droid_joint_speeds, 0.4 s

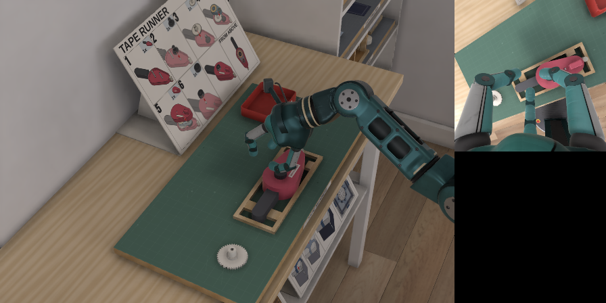R joints 0 -2 116 37 -61 123, 500 71 152, 45 7 -89, -58 -73 -36, 38, tips 0 -27 153, 24 14 152, -24 14 152. Torso joints 766. Camera -172 821 1098, 53 -50 -68, -71 -70 -3

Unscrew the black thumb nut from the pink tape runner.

[0.03, 0.25, -0.22, -0.39, -0.33, 0.65, 0.74, 0.000, 0.000, 0.000, 0.000, 0.000, 0.000, 0.000, 0.000, 0.000, 0.000]
